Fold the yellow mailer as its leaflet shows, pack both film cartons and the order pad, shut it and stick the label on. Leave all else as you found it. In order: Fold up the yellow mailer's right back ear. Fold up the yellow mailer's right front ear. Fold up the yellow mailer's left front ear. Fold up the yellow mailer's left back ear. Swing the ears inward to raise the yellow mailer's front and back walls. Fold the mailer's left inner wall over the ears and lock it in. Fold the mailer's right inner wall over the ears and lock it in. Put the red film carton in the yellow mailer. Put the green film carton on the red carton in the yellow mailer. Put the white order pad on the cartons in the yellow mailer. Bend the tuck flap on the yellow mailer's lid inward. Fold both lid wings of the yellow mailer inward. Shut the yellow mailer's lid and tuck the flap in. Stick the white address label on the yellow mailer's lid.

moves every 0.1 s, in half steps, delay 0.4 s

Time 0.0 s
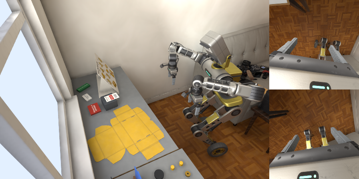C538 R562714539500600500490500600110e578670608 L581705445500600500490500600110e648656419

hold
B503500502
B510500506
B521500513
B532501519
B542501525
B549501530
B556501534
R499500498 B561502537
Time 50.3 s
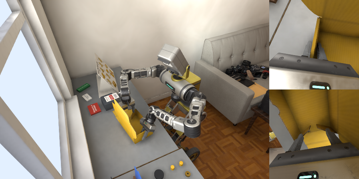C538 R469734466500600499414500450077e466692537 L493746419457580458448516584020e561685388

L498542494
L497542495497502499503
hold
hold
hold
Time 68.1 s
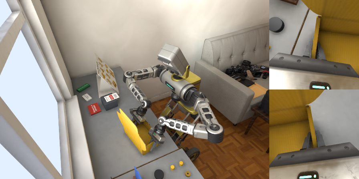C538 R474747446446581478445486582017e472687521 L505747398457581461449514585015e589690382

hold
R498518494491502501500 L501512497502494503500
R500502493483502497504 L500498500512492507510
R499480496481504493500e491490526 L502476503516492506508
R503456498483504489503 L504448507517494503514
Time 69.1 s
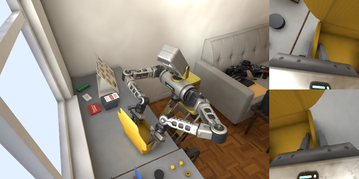C538 R475741446455584471445499583029e471686526 L507740399456585470445501583029e594689382

R503492501501500497500 L501494502
hold
hold
hold
hold
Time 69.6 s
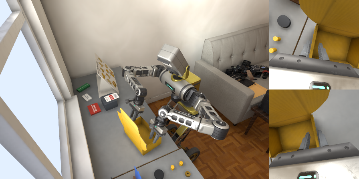C538 R478727448465591477445500583029e471679528 L509727401465591477445500584029e594683383

hold
R499502503
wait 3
R500498500 L500498500
R500488500e502482499 L500488500e500486500
R500474500e502466499 L500472500e500470500
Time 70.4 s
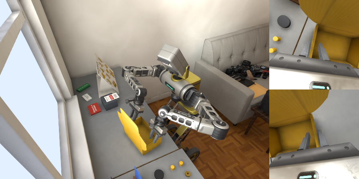C538 R478727448465591476445500583029e471679528 L509727401465591477445500584029e594683383

R502460499e502458499 L500460500e500460500
R500450500e502456499 L500452500e498458501
R500450500e502456499 L500452500e498458501
R500458500e500458500 L500456500e498460501
R500462500e500460500 L500460500e500460500
R500462500e500460500 L500462500e500460500
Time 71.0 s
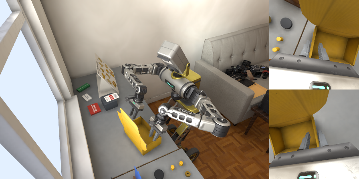C538 R478720448465591476445500583029e471673528 L509720401465591477445500584029e594677383

R500462500e500462500 L500462500e500460500
R500462500e500462500 L500462500e500462500
R500462500e500462500 L500462500e500462500
R500462500e500462500 L500464500e500462500
R500464500e499462498 L500464500e500462500
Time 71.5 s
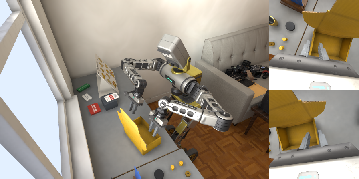C538 R478709448465591476445500583029e472661528 L509709401465591477445500584029e593666383

R500468500e499462498 L500466500e499460498
R500476500e499468498 L500476500e500466500
hold
hold
hold
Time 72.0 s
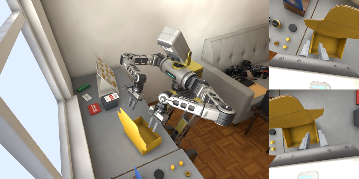C538 R478699448465591476445500583029e472651528 L509699401465591477445500584029e593656383

hold
L500498500
hold
B499500507
B499500520
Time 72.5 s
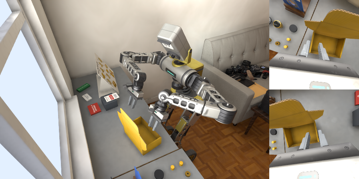C538 R478696448465591476445500583029e471647528 L509696401465591477445500584029e594652383

B499500534
R503500498 L503500498 B500500547
L502500499500498500500 B499500557
L502500499 B499500566
B498500571
L502500499 B498500574
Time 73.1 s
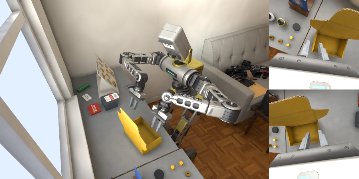C538 R482696443466591474440500580029e471647523 L515696398466591475441500580029e601652384

B499500574
B499500572
B499500567
B499500558
B499500548
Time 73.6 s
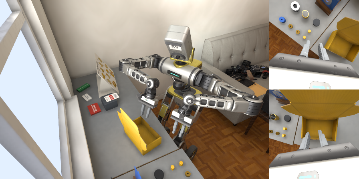C538 R500696424473591468424500565029e472647497 L542696387472591468424500565029e632652394

B499500535
L498500501 B499500522
R498500501 L497500499
L496500501
R497500499
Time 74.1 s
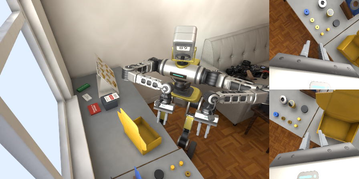C538 R525696408482591462410500543029e479647473 L576696383482591462410500543029e658652411

hold
hold
hold
R497500502
R481498515502496499500
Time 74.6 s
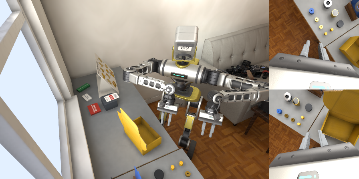C538 R529696406484591461408500540029e480647470 L581696384483591461408500539029e661652414

R462498533503494501504
R433496554506488501500
R412496570510484501509
R397498580512482499500e418508600
R393502581513480501510e425512610
R391504582514480500500e437518614
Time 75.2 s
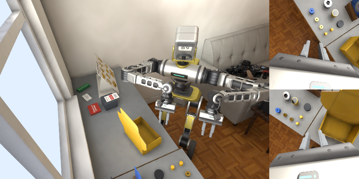C538 R526696408485591461408500538029e476647473 L581696383483591461408500539029e661652414

R391508582517480501510e450524613
R390512580517478501500e462526612
R389516579517478501509e473528607
R389520579517478501500e483528600
R390524576517478501509e492524592
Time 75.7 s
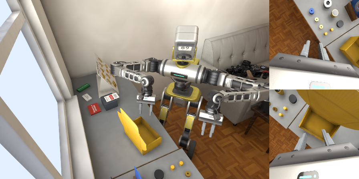C538 R501695427489594467403497523052e455651500 L581696384483591461408500539029e662651414

R391526575516480499500e499520585
R391528575514480500509
R392532572514478500500
R392536572512478499509
R392540572510480501500
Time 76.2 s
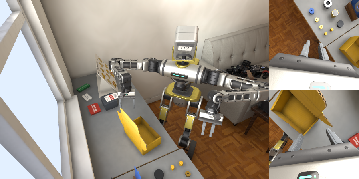C538 R469700451495598482400495500080e448658528 L581696384483591461408500539029e661651414

R394542571510480501508
R394542568510480501500
R393544567508480502504
R394548568506480501500
R395550566504480499500
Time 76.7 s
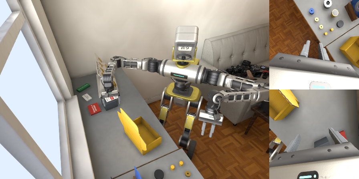C538 R439709470499600492402498480098e450664545 L581696384483591461408500539029e661652414

R396550564503482501500
R403548560502484503500e494500480 Le500500500
R423538547502486503500
R447524528499490503500
R473514511
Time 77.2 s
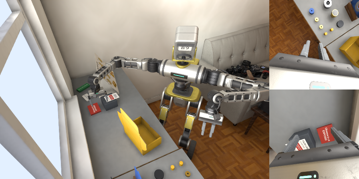C538 R414720487501600499407500464110e451666549 L581696384483591461408500539029e661652414

hold
R499500498
hold
hold
hold
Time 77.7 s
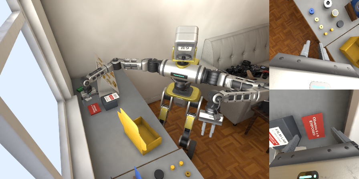C538 R393731500501600500412501453110e450667544 L581696384483591461408500539029e661652414

R501498497
hold
R499498498
hold
hold
hold
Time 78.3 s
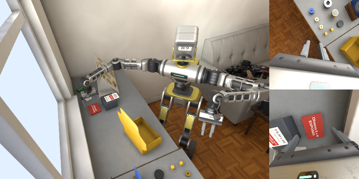C538 R393730500500600500412500453110e450667544 L581696384483591461408500539029e661652414

R499516503
R500534507
R499552510500502500500
R499562510500504500496
R500558507
R501548504
R498538501
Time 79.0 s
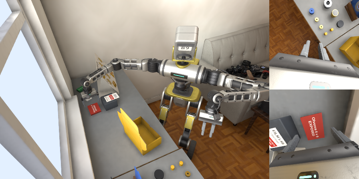C538 R393733500500600500412500453110e450668544 L581696384483591461408500539029e661652414

R500530500
R500518500
hold
hold
R500498500500500500495
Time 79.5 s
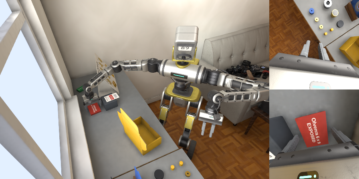C538 R393748502500600500411500455110e449672541 L581696384483591461408500539029e661652414

hold
R500500500500500500495
hold
R500500500500500500495
hold
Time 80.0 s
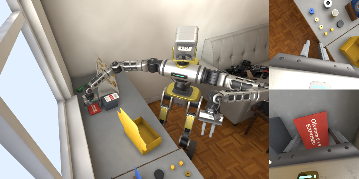C538 R393750502500600500411500455101e449673541 L581696384483591461408500539029e661652414

R500498500500500500495
R500484500
R500466500500500500495
R500444500
R500430500
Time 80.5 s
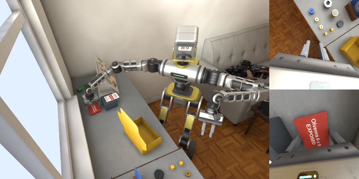C538 R393750502500600500411500455091e449673541 L581696384483591461408500539029e661652414

R500422500
R500424500
R500438500
R500458500
R500478500
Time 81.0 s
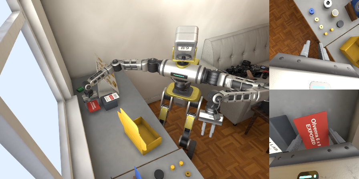C538 R393739502500600500411500455090e450670544 L581696384483591461408500539029e661652414

hold
hold
hold
hold
R517498486501498502500
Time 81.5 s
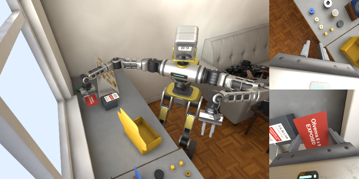C538 R393725502500600500411500455090e450667546 L581696384483591461408500539029e661652414

R539496472504496502500
R567494456505494504500
R589492446506492506500
R607492448506492506500e506494516
R616494451507492503500e504494509
R621498458506494501500e501498502
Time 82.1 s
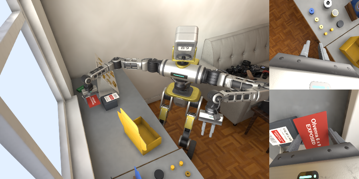C538 R398725498499600502412500453090e450667547 L581696384483591461408500539029e661652414

R622500459504494502500e498498494 Le501502502
R621500458503494501500
R621500455
R620502449502498499500
R615504442499496498500
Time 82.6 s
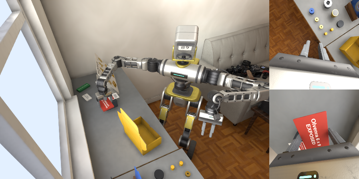C538 R428723485493600507415498447090e451666551 L581696384483591461408500539029e661651414

R611504436e487494420
R605506427498498497500e492488402
R598506416495498496500e499492390
R589506407495500496500
R578506397494500494500
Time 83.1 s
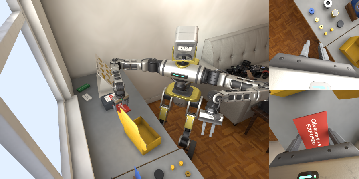C538 R460724472492599507417498444090e449666540 L581696384483591461408500539029e661651414

R568506392496500493500
R557506390494500494500
R547506394494500494500
R534504415495500496500e534500432
R520502441495500496500
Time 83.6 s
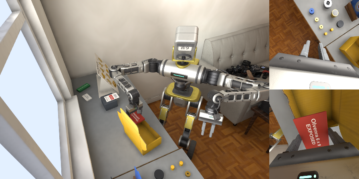C538 R484725447496600504418499443090e450665511 L581696384483591461408500539029e661651414

R509500470
hold
hold
R497500499
R497502499
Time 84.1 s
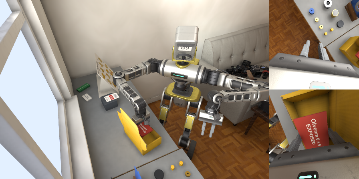C538 R494727425500600500417500444090e459666489 L581696384483591461408500539029e661651414

R491518501500502500500
R485540503
R489560502500502500500
R496570501
R500568500
R500558500
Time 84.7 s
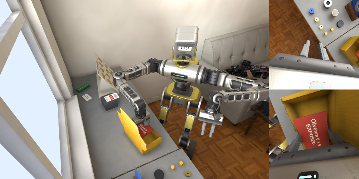C538 R494728425500600500417500444090e459667488 L581696384483591461408500539029e661651414

R500544500
R500530500
R500514500
hold
hold
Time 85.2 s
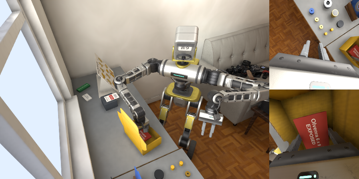C538 R492745425500600500417500445090e460675488 L581696384483591461408500539029e661651414

R500496500500500500510
R500476500e497480499
R500450500
R500422500
R500408500
